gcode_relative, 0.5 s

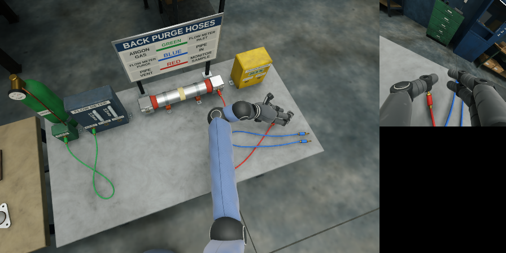R 526 -1001 95, -21 -84 -49, -91 0 41, 19, tips 0 -22 176, 15 20 178, -15 21 178. Base. Camera 326 -429 992, 35 -17 -92, -45 -89 -1

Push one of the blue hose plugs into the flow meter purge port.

G91 G1 X-47.0 Y-42.0 Z-22.5 A-5.7 B1.2 C-19.2 S19.7
